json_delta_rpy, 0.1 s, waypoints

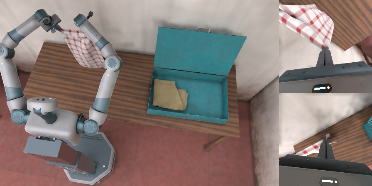R 747 -90 1355, 42 1 -91, -53 -81 -25, 3. L 745 156 1355, 42 0 -91, -64 71 -30, 2. Base. Camera -274 -590 2601, 42 5 -91, 14 -99 1

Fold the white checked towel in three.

{"right": {"position": {"x": 27.3, "y": -1.0, "z": -17.2}, "rotation": {"roll": -0.5, "pitch": 0.8, "yaw": -0.1}, "grip": 0.00}, "left": {"position": {"x": 28.4, "y": 0.7, "z": -17.2}, "rotation": {"roll": 0.0, "pitch": 0.8, "yaw": 0.7}, "grip": 0.00}, "base": {"forward": 0.0, "left": 0.7, "turn_left": 0.0}}
